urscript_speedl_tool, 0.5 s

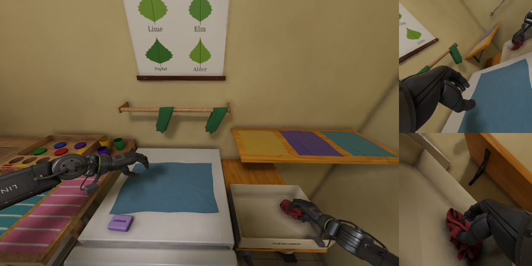R 438 625 330, -7 92 40, -17 -40 90, 25, tips 13 20 105, 18 58 105, 3 58 105, -11 58 102, -23 58 92. L -221 387 355, 32 91 27, -69 42 -59, 29, tips 12 -19 105, 18 -60 106, 3 -60 105, -10 -61 102, -24 -62 92. Base. Head 0 32. Camera 669, 0 53 85, 100 0 0

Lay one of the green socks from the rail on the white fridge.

speedl(in_tool([0.001, -0.012, -0.029, 0.04, 0.00, 0.02]), a=5) # right
rq_move(163) # right
set_thumb([0.000, 0.003, 0.000]) # right
set_index([0.000, 0.001, 0.000]) # right
set_middle([0.000, 0.000, 0.000]) # right
set_ring([0.000, 0.003, 0.000]) # right
set_little([0.000, 0.000, 0.000]) # right
speedl(in_tool([0.000, 0.000, 0.000, 0.00, 0.00, 0.00]), a=5) # left
rq_move(163) # left
set_thumb([0.000, 0.000, 0.000]) # left
set_index([0.000, 0.000, 0.000]) # left
set_middle([0.000, 0.000, 0.000]) # left
set_ring([0.000, 0.000, 0.000]) # left
set_little([0.000, 0.000, 0.000]) # left
set_base([0.000, 0.000, 0.000])
set_head([0.00, 0.00])
